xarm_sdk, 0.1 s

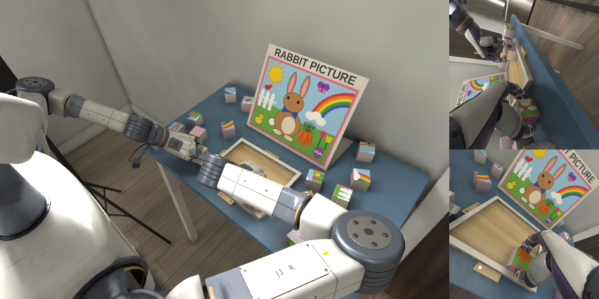R 465 -48 902, 0 -1 -100, 100 -1 0, 40, tips 15 19 124, 24 74 125, 7 74 125, -10 43 56, -22 41 51. L 472 182 879, 58 10 -81, -17 99 0, 54, tips 15 -12 124, 24 -81 125, 6 -81 125, -10 -40 66, -21 -39 59. Base. Camera 127 -376 1588, 44 52 -73, 69 -72 -10
right.set_servo_cartesian([464.8, -48.0, 901.5, 180.0, 0.8, 89.4])
right.set_gripper_position(351)
right.move_thumb(15.5, 19.5, 124.2)
right.move_index(23.7, 74.0, 125.3)
right.move_middle(6.7, 74.2, 125.1)
right.move_ring(-10.1, 43.0, 55.9)
right.move_little(-22.0, 41.3, 51.2)
left.set_servo_cartesian([471.5, 181.8, 878.7, -179.9, 36.4, -170.0])
left.set_gripper_position(478)
left.move_thumb(15.1, -12.0, 124.0)
left.move_index(23.9, -80.9, 125.2)
left.move_middle(6.3, -81.2, 125.1)
left.move_ring(-10.2, -40.3, 66.1)
left.move_little(-21.1, -39.1, 59.2)
base.move(0.0, 0.0, 0.0)

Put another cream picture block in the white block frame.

right.set_servo_cartesian([464.4, -48.7, 900.7, 180.1, 0.9, 89.3])
right.set_gripper_position(222)
right.move_thumb(16.5, 30.5, 122.2)
right.move_index(23.7, 69.0, 124.3)
right.move_middle(5.7, 69.2, 124.1)
right.move_ring(-10.2, 43.3, 55.8)
right.move_little(-21.4, 40.9, 51.6)
left.set_servo_cartesian([471.5, 181.5, 878.8, -180.0, 36.4, -170.0])
left.set_gripper_position(421)
left.move_thumb(15.1, -18.0, 124.0)
left.move_index(23.9, -75.9, 125.2)
left.move_middle(6.3, -76.2, 125.1)
left.move_ring(-10.3, -40.4, 65.4)
left.move_little(-20.7, -39.2, 58.7)
